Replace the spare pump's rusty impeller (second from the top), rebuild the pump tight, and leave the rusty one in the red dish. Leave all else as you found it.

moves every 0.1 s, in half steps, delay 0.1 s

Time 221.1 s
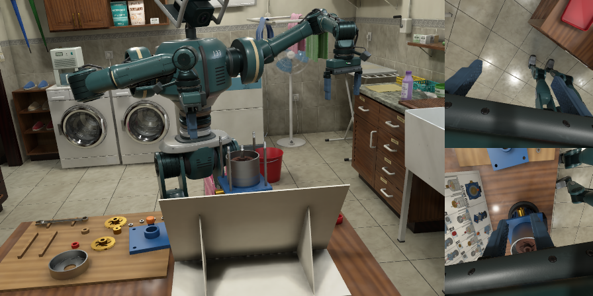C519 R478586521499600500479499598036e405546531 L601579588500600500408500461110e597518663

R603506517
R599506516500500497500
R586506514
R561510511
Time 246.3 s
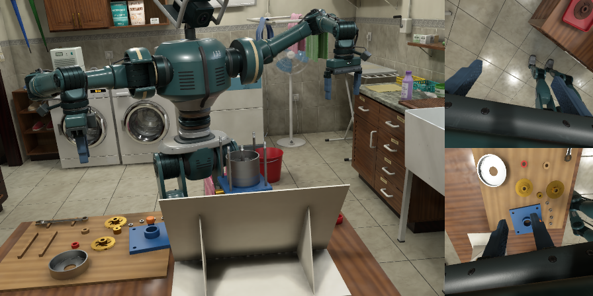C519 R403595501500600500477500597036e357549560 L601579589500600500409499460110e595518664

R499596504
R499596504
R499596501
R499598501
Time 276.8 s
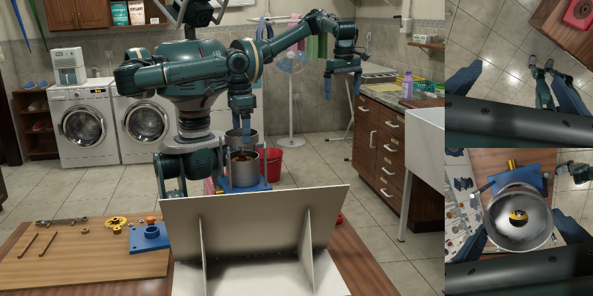C519 R510592526500600500479500598099e435544528 L601579589500600500409499460110e595518664

R499524501
R500526500
R500526500
R500524500
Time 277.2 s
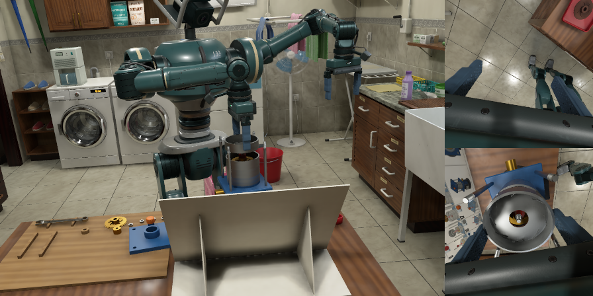C519 R510597527500600500479500598099e435546528 L601579589500600500409499460110e595518664

R500520500
R500514500
R500510500
R500508500
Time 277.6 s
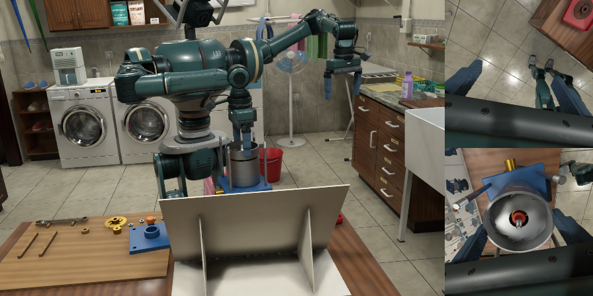C519 R510602527500600500479500598099e435548528 L601579589500600500409499460110e595518664

R500506500
hold
hold
R500504500501500501511
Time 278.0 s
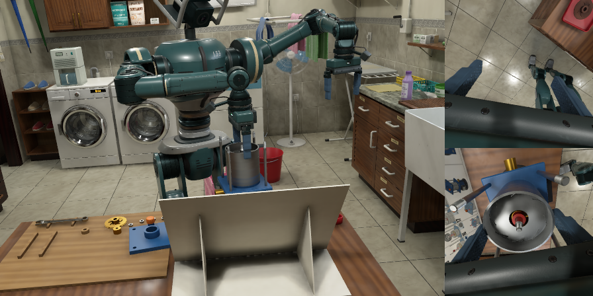C519 R510603526501600500479501598099e435549528 L601579589500600500409500460110e595518664

hold
R500502500
hold
R500486500
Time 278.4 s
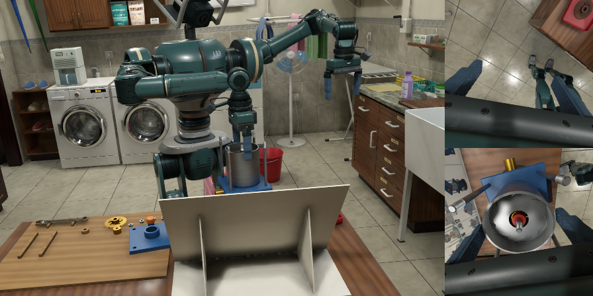C519 R510603526500600500479500598110e435549528 L601579589500600500409499460110e595518664

R500464500
R487444501
R465430504
R436440506e438462496
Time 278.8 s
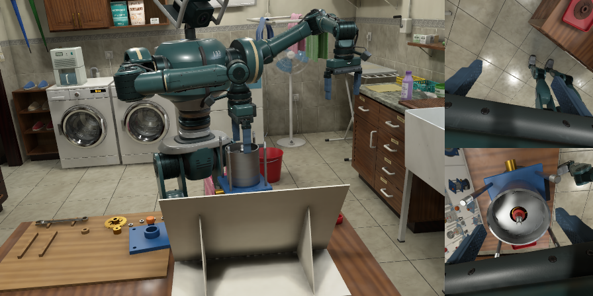C519 R509596527500600500479500598110e434546528 L601579589499600500409499460110e595518664

R412464510e415480496
R398484509500500500500e402496500
R395494509
R397498511
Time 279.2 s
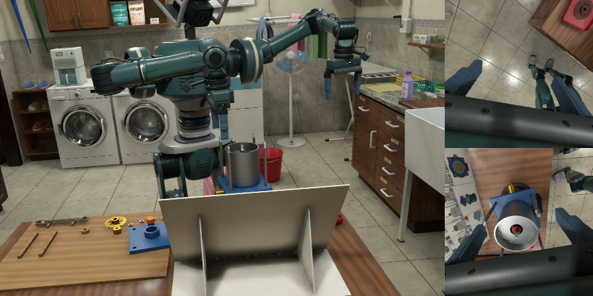C519 R492587528501600500479500598110e417541527 L601579589500600500409499460110e595518664

R395502509
R397514511
R401528509500500503500
R405544508
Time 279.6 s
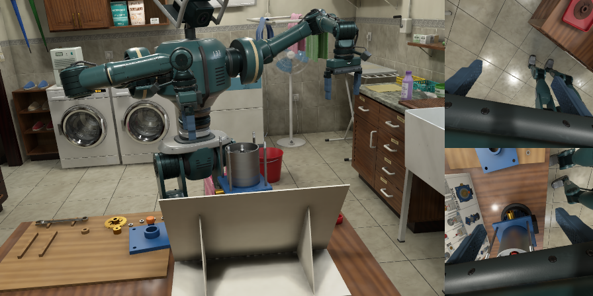C519 R469588531501600500479500598110e395543532 L601579589499600500409499460110e595518664

R414556508
R419566508
R426572507500500500500
R426576507
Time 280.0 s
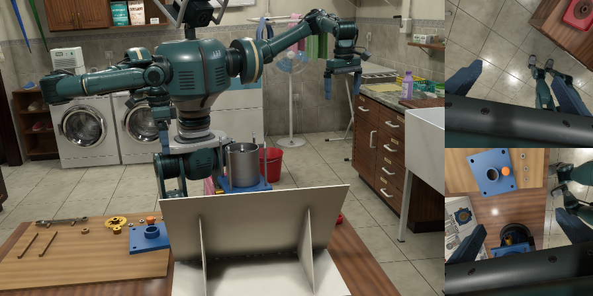C519 R450599533500600500479500598110e376549541 L601579589499600500409499460110e595518664

R428574506
R429574507
R429574507
R426574507
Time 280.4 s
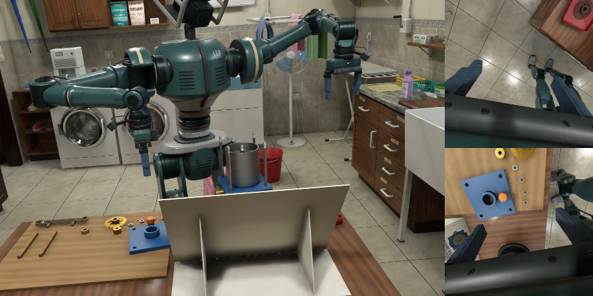C519 R434616534500600500479500598110e362553554 L601579589499600500409499460110e595518664

R428574506
R428576506
R428574506
R432572507
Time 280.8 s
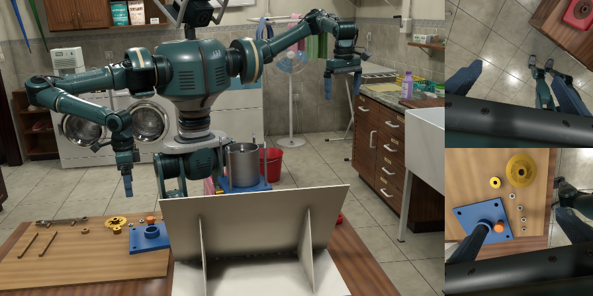C519 R418632536500600500478500598110e354553566 L601579589499600500409499460110e595518664

R436572506
R452564505
R477550502
R497530500
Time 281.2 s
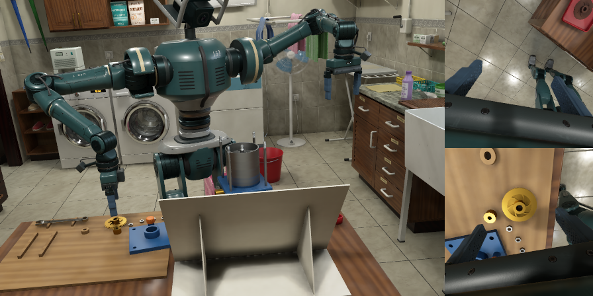C519 R405648538500600500478500598110e351552571 L601579589500600500409499460110e595518664

R500514500
hold
hold
hold
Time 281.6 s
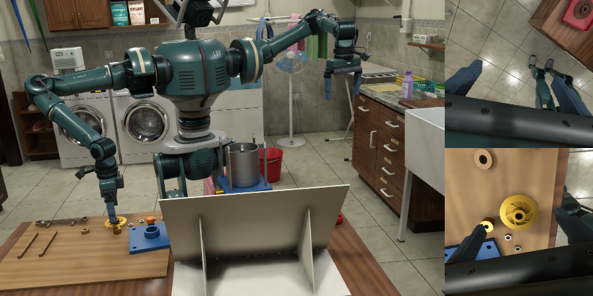C519 R404652538500600500478500598110e352553569 L601579589500600500409499460110e595518664

R500498500500500500460
R500500500500500500460
R500500500500500500460
R500500500500500500460
R500500500500500500460
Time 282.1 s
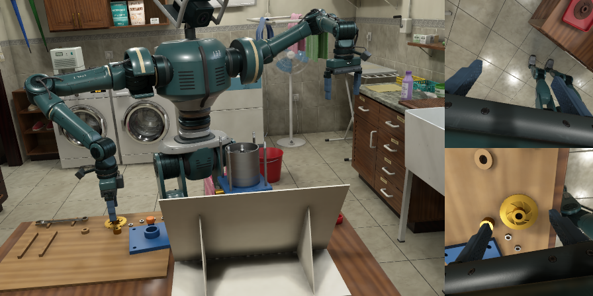C519 R404652538500600500478500598087e352553569 L601579589500600500409500460110e595518664

R500500500500500500460
R500500500500500500467
hold
hold
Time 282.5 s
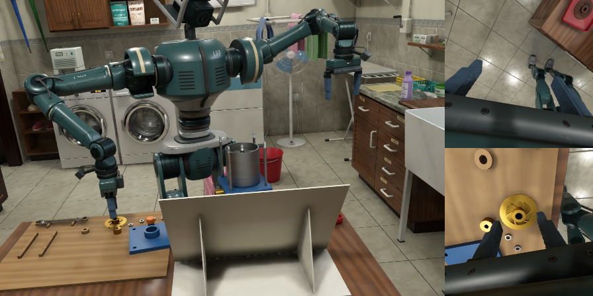C519 R404652538500600500478500598051e352553569 L601579589500600500409500460110e595518664

hold
hold
hold
R501510499
R503526500
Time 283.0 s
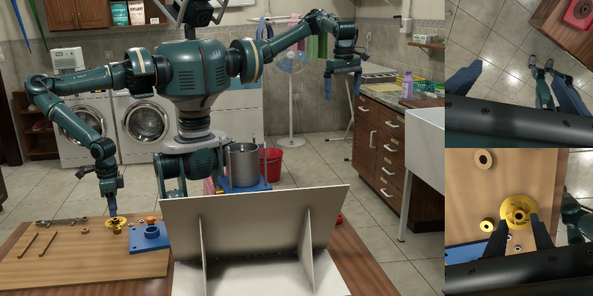C519 R404652538500600500478500598036e352553569 L601579589500600500409500460110e595518664

R501534501
R500530500
R500518500
R501508501
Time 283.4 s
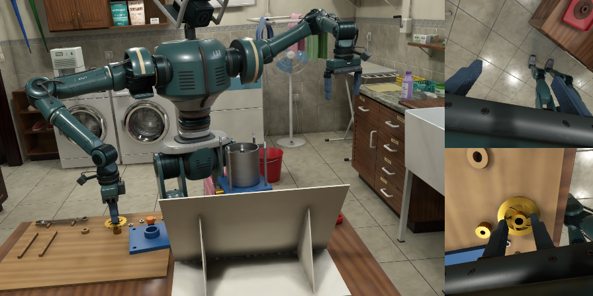C519 R404658538500600500478500598036e354556566 L601579589500600500409500460110e595518664

R500502500
hold
hold
R500500500500500500464
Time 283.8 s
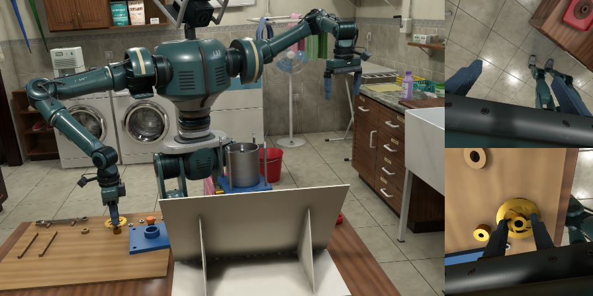C519 R404659538500600500478500598036e354556566 L601579589500600500409499460110e595518664

hold
hold
hold
hold
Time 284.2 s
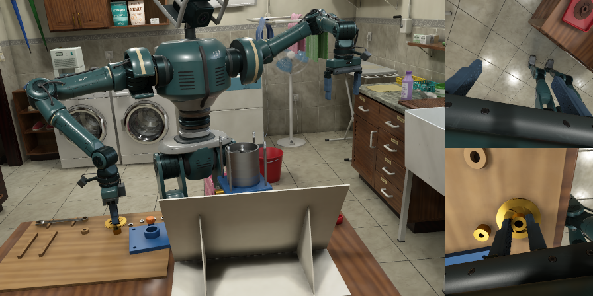C519 R404659538500600500478500598023e354556566 L601579589500600500409499460110e595518664

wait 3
R501474499
R507448499
R524428499
R544418497
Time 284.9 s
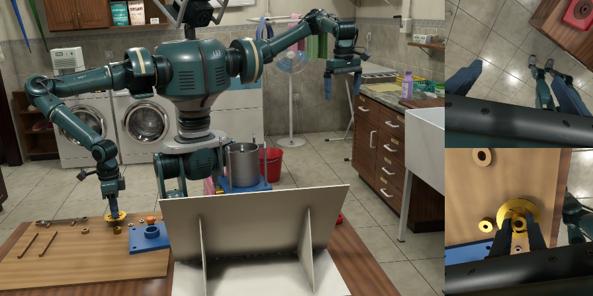C519 R405651538500600500478500598023e352554568 L601579589500600500409500460110e595518664

R558416494
R568418493
R571420493
R572420494e529500452 Le500502500
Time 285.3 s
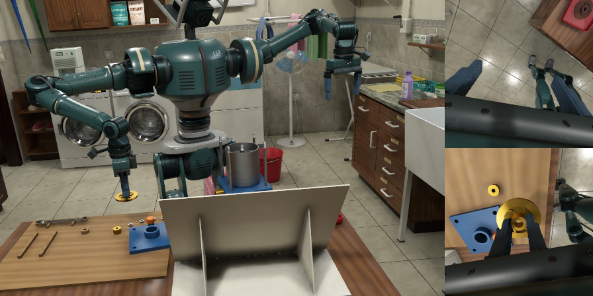C519 R419633536500600500478500598023e354553566 L601579589500600500409500460110e595518664

R572420494e536494446
R569422491
R571422493
R572420494
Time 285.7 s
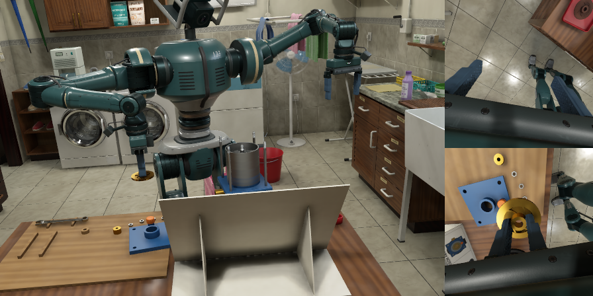C519 R434616535500600500479500598023e361553555 L601579589500600500409500460110e595518664

R572420494
R574420493
R574422493
R577426493
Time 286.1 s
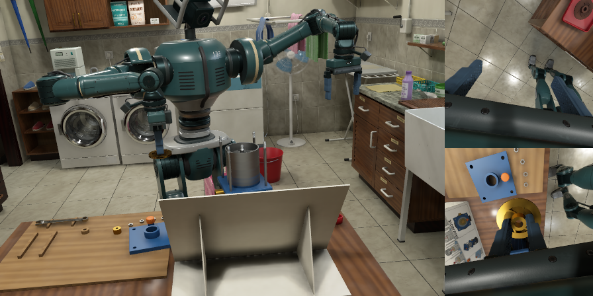C519 R450598533500600500479500598023e374549542 L601579589500600500409500460110e595518664

R584440492e587466455
R594452490e596468458
R601470489e597474465
R605484491e601482472
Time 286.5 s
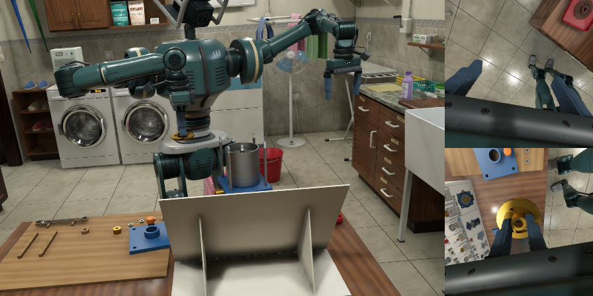C519 R469586531499600500479500598023e393543532 L601579589500600500409500460110e595518664

R608496491
R606502489
R606506489
R601508489500500497500
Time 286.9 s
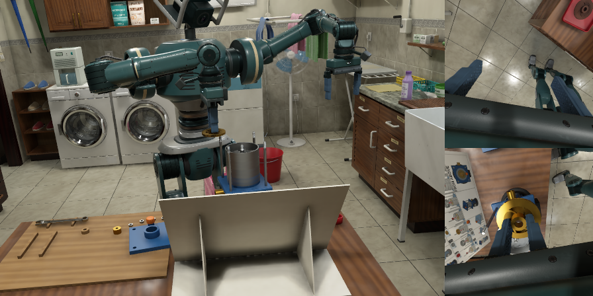C519 R493585528499600500479500598023e416540527 L601579589500600500409500460110e595518664

R585512490
R565518493
R537528495
R513534496
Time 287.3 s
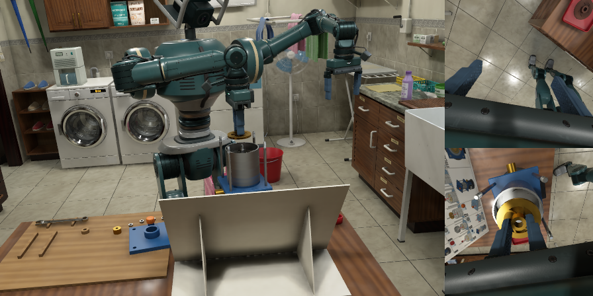C519 R510589527500600500479500598023e434541528 L601579589500600500409500460110e595518664

R500522497
R497508500
hold
hold
R500508500
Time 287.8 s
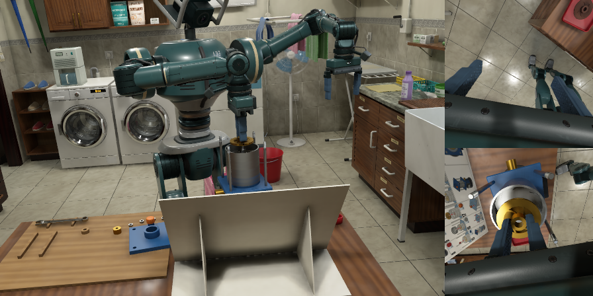C519 R510593527500600500479500598023e435543528 L601579589500600500409500460110e595518664

R500518500501500501500
R500526500
R500528500
R500526500
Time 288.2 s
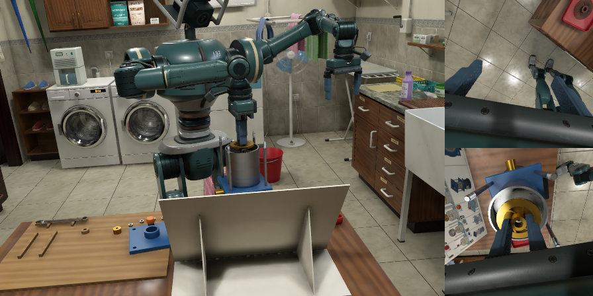C519 R510596526500600500479500598023e435545528 L601579589500600500409499460110e595518664

R500524500
R500518500
R500514500
hold
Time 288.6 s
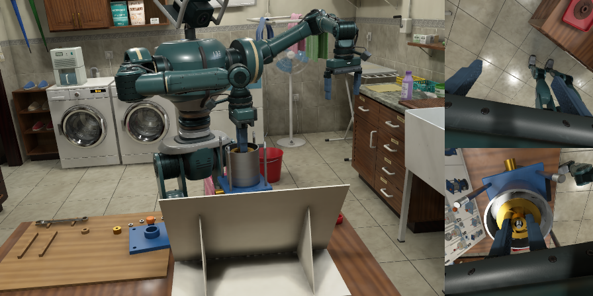C519 R510601527500600500479500598023e435547528 L601579589500600500409499460110e595518664

hold
R500502500500500500510
R500502500500500500509
hold
